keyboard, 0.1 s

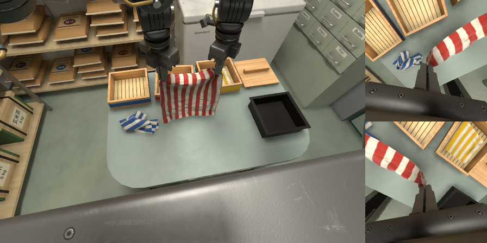R 124 423 444, 0 100 0, 55 0 83, 2. L -67 422 410, 0 100 0, 82 0 -57, 3. Camera 682, 0 87 49, 100 0 0

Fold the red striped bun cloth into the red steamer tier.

R> x2 L> x3
